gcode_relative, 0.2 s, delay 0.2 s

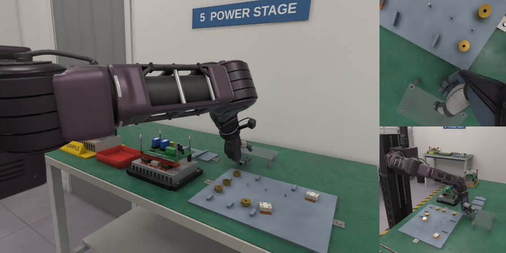R 698 -198 40, 90 -23 -36, -35 9 -93, 17, tips 12 24 104, 20 54 105, 5 54 105, -8 35 53, -18 33 48. Base. Camera -59 -476 324, 80 55 -24, 57 -82 2

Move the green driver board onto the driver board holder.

G91 G1 X-5.4 Y0.3 Z12.1 A0.0 B0.0 C0.0 S17.1
M100 (ring) 0.0 -0.7 1.0
